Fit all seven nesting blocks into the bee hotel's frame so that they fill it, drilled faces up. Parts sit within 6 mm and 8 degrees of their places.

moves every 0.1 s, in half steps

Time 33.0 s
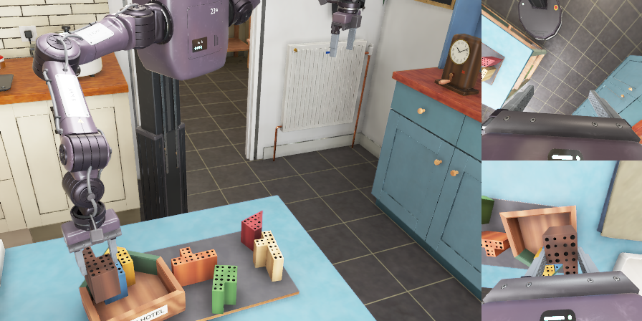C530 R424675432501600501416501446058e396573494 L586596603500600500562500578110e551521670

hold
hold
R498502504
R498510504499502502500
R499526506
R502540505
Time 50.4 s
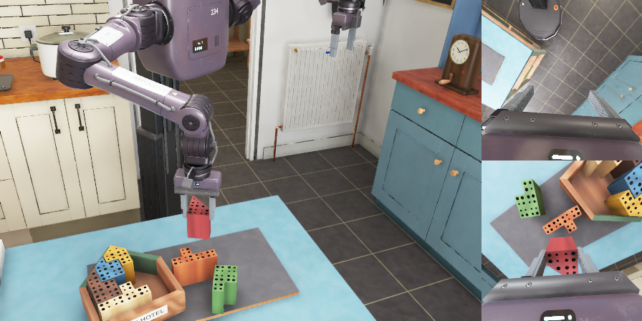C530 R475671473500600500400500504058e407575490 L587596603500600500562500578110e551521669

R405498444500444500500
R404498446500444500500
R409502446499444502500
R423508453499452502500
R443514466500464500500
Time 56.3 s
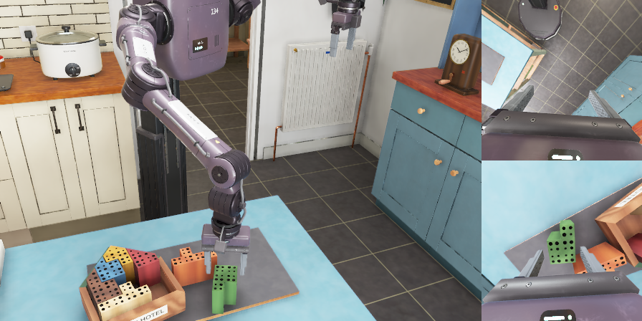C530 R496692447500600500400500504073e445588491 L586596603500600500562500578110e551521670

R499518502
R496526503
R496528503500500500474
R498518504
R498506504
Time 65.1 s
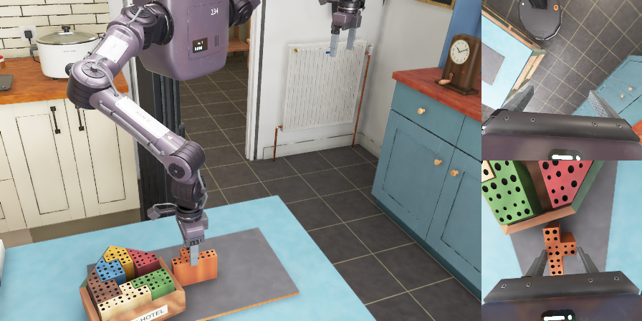C530 R472695465500600500465500594057e414587490 L586596603500600500562500578110e551521670

R498486504
R498468504
R499438502
R501412503
R499400502
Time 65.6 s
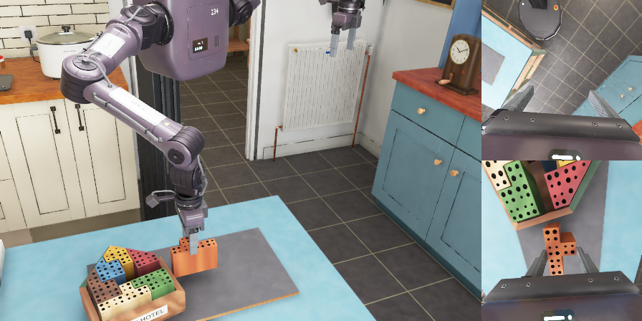C530 R472683465500600500465500594057e409583490 L586596603500600500562500578110e551521670

R492406498500498500500
R472430488500494500500
R451458477500492500500
R426480464500488500500
R409494453500484500500
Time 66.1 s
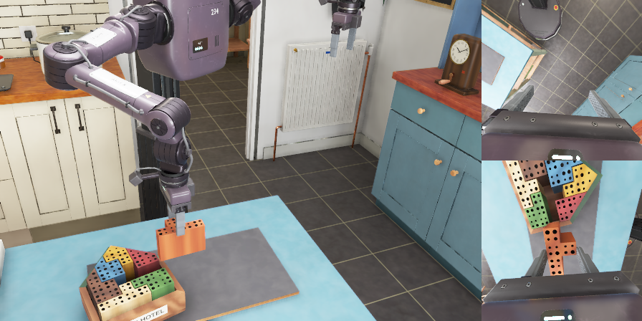C530 R465668461500600500460500592057e399577492 L587596603500600500562500578110e551521670

R403500452500482500500
R407502454500484500500
R426508464500488500500
R449514476497490501500
R476512490
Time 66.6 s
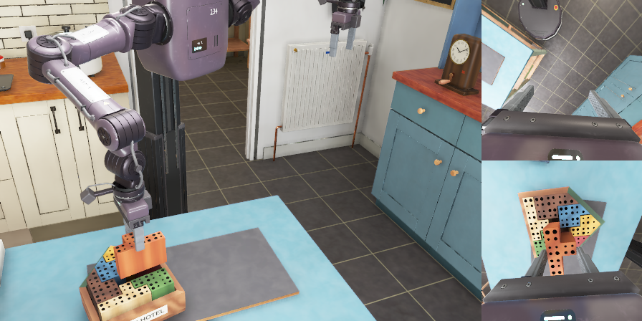C530 R441670448500600500447500585057e391575496 L586596603500600500562500578110e551521669

R492508498
R498502504500500500500
R500498504
hold
hold
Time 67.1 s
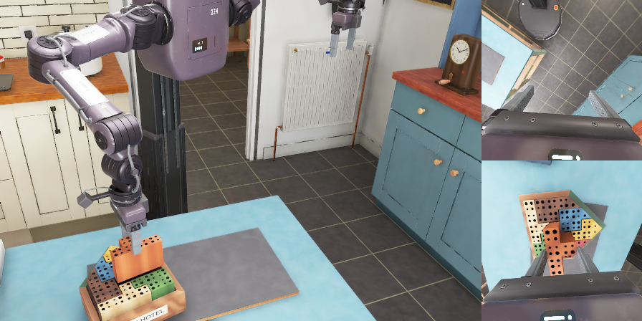C530 R440671448500600500446500584057e391575496 L586596603500600500562500578110e551521669

R501500503
R501504503
R500508504
R498508504
hold
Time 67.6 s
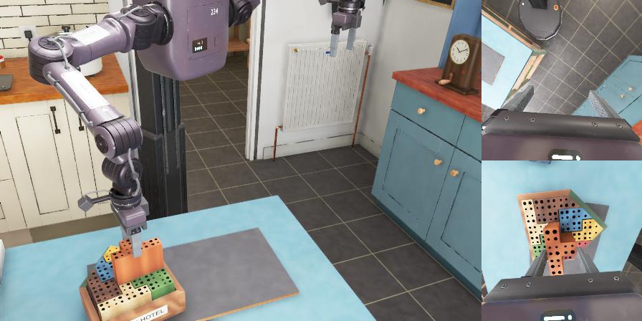C530 R440674448500600500446500584057e391575496 L586596603500600500562500578110e551521669

hold
hold
R501488503
R501482503
R500486504
R500492504502500501500
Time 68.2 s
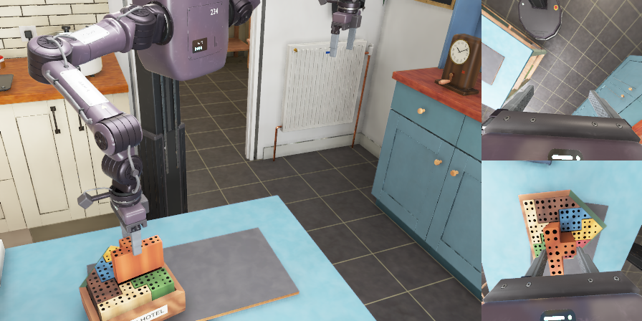C530 R440672448500600500446500584057e391575496 L586596603500600500562500578110e551521669

hold
hold
hold
hold
R498500504498500499500
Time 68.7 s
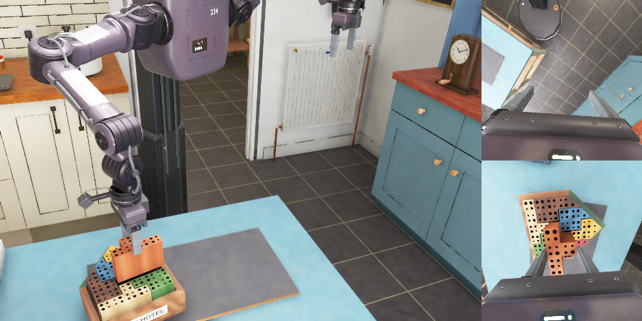C530 R440672448500600501446499584057e391575496 L586596603500600500562500578110e551521669

R498504504
R498506504498500499500
R501508503
hold
hold
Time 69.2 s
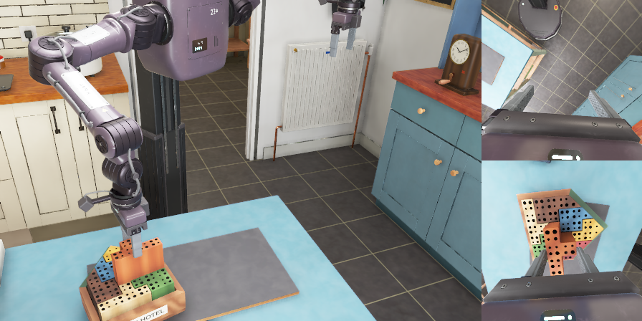C530 R440674448500600500446500584057e391575496 L586596603500600500562500578110e551521669

hold
R498506504
R498520504
R498538504
R499550502e525510486
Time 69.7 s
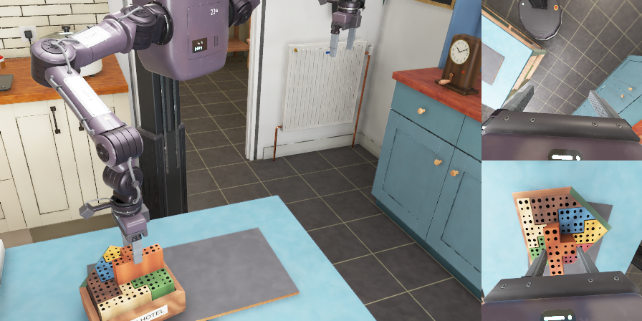C530 R440680448500600500446500584057e393577496 L586596603500600500562500578110e551521669

R499554502
R501548503
R498536504
R498522504499500502510
R498508504500500500509
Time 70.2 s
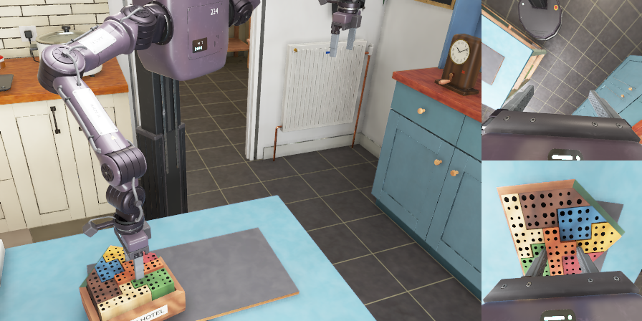C530 R440691448500600500446500584057e397580494 L586596603500600500562500578110e551521669

R501500503
hold
R501498503
hold
hold
hold
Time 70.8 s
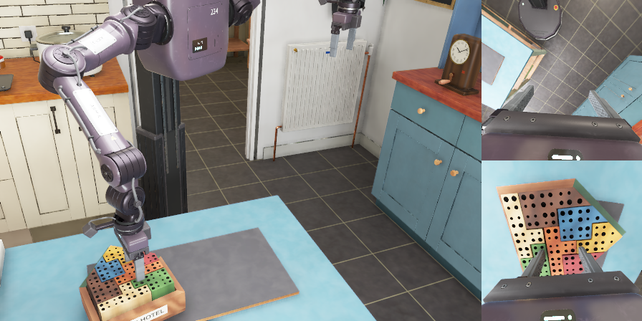C530 R440691447500600500446500584066e398580494 L586596603500600500562500578110e551521669

R500486504
R500472504500500500540
R501448512498500499540
R501426525500500500540
R501414546500500500536
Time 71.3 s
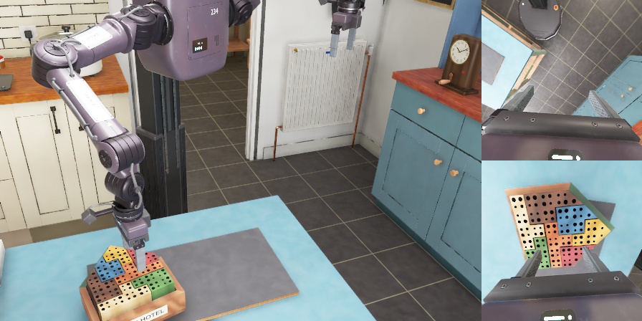C530 R440681450500600500446500584088e392576496 L586596603500600500562500578110e551521669

R503420560
R503442551
R501464532
R501484516
hold
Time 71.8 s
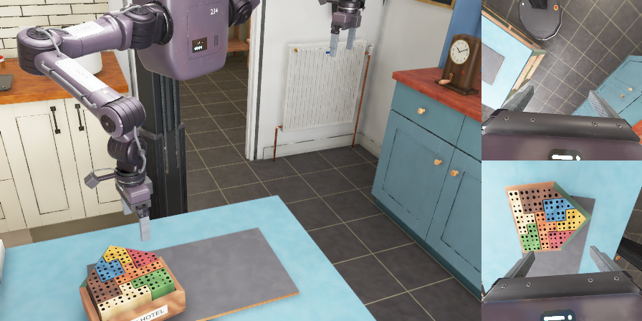C530 R440667460500600500446500584110e384572501 L586596603500600500562500578110e551521669

hold
hold
hold
hold
hold
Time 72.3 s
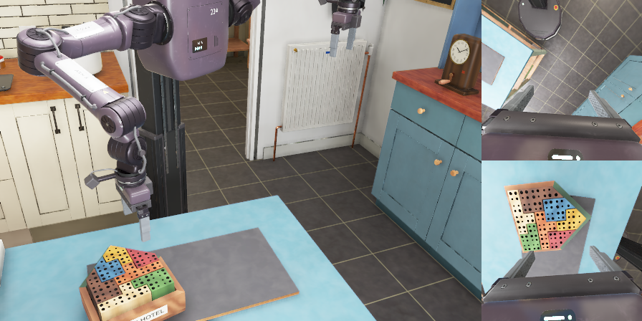C530 R440668460500600500446500584110e384572501 L586596603500600500562500578110e551521669

hold
hold
hold
hold
hold
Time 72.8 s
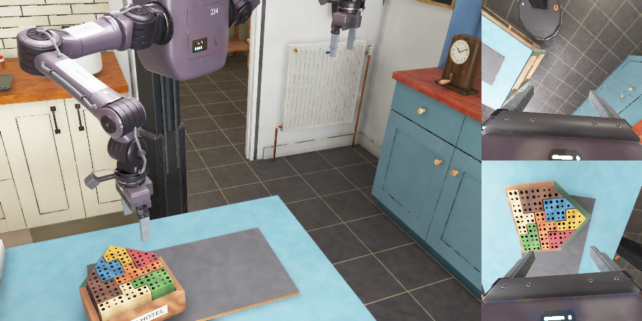C530 R440668460500600500446500584110e384572500 L586596603500600500562500578110e551521669

hold
hold
hold
hold
hold
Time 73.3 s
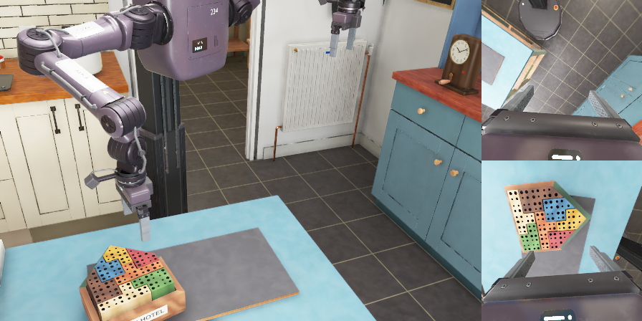C530 R440668460500600500446500584110e384572500 L586596603500600500562500578110e551521669

done
